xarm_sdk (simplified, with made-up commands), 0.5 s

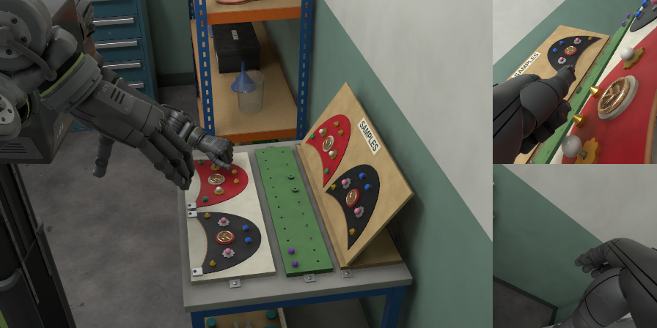R 365 -387 546, 0 0 -100, 100 0 0, 81, tips 13 -10 103, 18 89 104, 3 90 105, -11 90 102, -24 88 86. L 395 314 5, 55 -12 -83, -70 47 -54, 0, tips 45 -84 66, 19 -39 47, 4 -38 44, -10 -35 39, -24 -36 37. Base. Camera 517 -872 923, -5 80 -60, 100 5 -2
right.set_servo_cartesian([365.5, -387.2, 546.4, -179.8, -0.1, 90.0])
right.set_gripper_position(850)
right.move_thumb(12.5, -10.4, 103.3)
right.move_index(17.8, 89.0, 104.3)
right.move_middle(3.3, 89.6, 105.3)
right.move_ring(-10.5, 89.9, 102.2)
right.move_little(-23.7, 87.8, 85.8)
left.set_servo_cartesian([394.7, 314.0, 4.9, -147.0, 10.0, -117.6])
left.set_gripper_position(0)
left.move_thumb(44.9, -83.9, 65.6)
left.move_index(19.1, -39.3, 47.0)
left.move_middle(4.4, -37.6, 44.3)
left.move_ring(-10.1, -35.5, 39.2)
left.move_little(-24.3, -35.6, 36.9)
base.move(0.0, 0.0, 0.0)

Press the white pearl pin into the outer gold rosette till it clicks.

right.set_servo_cartesian([364.1, -388.5, 546.0, -179.8, -0.1, 90.1])
left.set_servo_cartesian([360.6, 326.1, -1.8, -147.1, 9.9, -117.1])
left.set_gripper_position(1)
left.move_thumb(44.9, -83.8, 65.7)
left.move_index(19.1, -40.3, 46.0)
left.move_middle(4.4, -40.6, 43.2)
left.move_ring(-11.0, -37.5, 38.5)
left.move_little(-25.2, -36.6, 35.6)
base.move(-0.1, -0.1, 0.0)
